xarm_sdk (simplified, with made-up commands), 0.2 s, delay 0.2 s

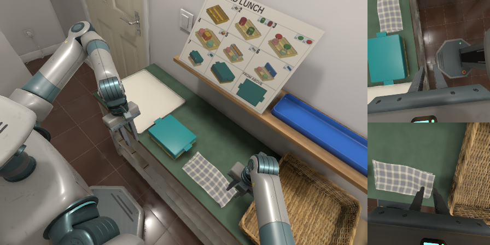R 531 -441 77, 0 1 -100, 0 -100 -1, 30. L 362 2 131, 0 -24 -97, -100 -1 0, 28. Base. Camera 171 -380 825, 49 34 -80, 68 -72 11
right.set_servo_cartesian([530.8, -440.8, 77.2, -179.2, 0.0, 0.1])
right.set_gripper_position(199)
left.set_servo_cartesian([362.4, 2.1, 130.8, 179.9, -14.1, -89.6])
left.set_gripper_position(186)
base.move(0.0, 0.0, 0.0)

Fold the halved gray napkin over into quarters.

right.set_servo_cartesian([529.8, -453.9, 22.9, -179.3, -0.1, -4.7])
right.set_gripper_position(278)
base.move(0.0, -0.1, 0.0)
